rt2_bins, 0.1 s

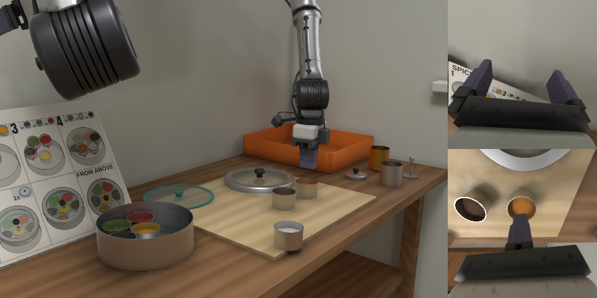R -66 -451 98, 0 0 -100, 10 -99 0, 0. L 281 80 441, 95 14 -27, 18 -98 12, 94. Base. Camera -601 572 429, 60 -76 -25, -79 -62 0

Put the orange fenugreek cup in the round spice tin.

0 128 128 128 128 128 128 254 128 128 128 128 128 128 0 128 128 128
